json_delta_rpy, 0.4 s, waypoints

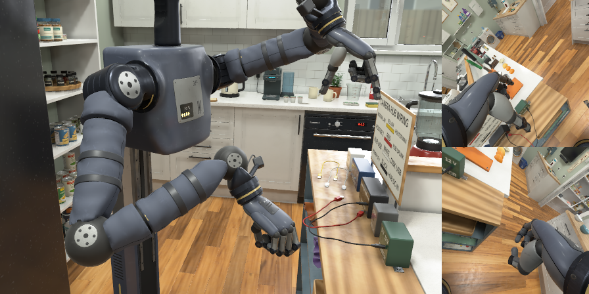R 451 -164 138, 0 0 -100, 100 0 0, 4, tips 18 33 106, 18 61 108, 6 43 74, -10 40 66, -22 39 59. L 535 9 475, 0 0 -100, -100 0 0, 69, tips 15 11 123, 15 -102 124, 6 -44 74, -10 -40 66, -21 -39 60. Base. Camera 705 -844 607, -48 83 -30, 86 50 1

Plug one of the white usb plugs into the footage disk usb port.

{"right": {"position": {"x": -0.1, "y": -0.1, "z": 0.1}, "thumb": {"thumb_x": 0.5, "thumb_y": -0.2, "thumb_z": 0.0}, "index": {"index_x": -0.5, "index_y": 0.5, "index_z": 0.6}, "middle": {"middle_x": 0.0, "middle_y": 0.0, "middle_z": -0.1}, "ring": {"ring_x": 0.0, "ring_y": 0.0, "ring_z": 0.1}, "little": {"little_x": 0.2, "little_y": -0.2, "little_z": -0.5}}, "left": {"position": {"x": -43.4, "y": 15.9, "z": -52.4}, "rotation": {"roll": -1.5, "pitch": 0.0, "yaw": 0.1}, "grip": 0.41, "thumb": {"thumb_x": 0.2, "thumb_y": -18.6, "thumb_z": -4.7}, "index": {"index_x": 1.1, "index_y": 26.0, "index_z": -17.0}, "middle": {"middle_x": 0.0, "middle_y": 0.0, "middle_z": -0.1}, "ring": {"ring_x": 0.0, "ring_y": 0.0, "ring_z": 0.3}, "little": {"little_x": 0.3, "little_y": 0.1, "little_z": -0.1}}}
